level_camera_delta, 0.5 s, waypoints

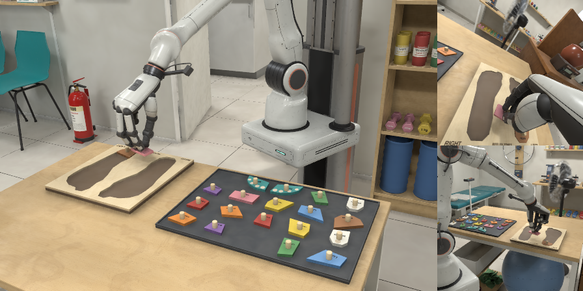R -243 508 1189, 1 100 -1, -74 0 -67, 1, tips 22 55 176, 33 78 178, 9 78 178, -14 58 88, -31 57 79. Camera 588, -2 40 91, 100 4 0

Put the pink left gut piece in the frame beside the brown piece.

R419517537500501501499t501504499i500498499m500499500r500499501l500500500
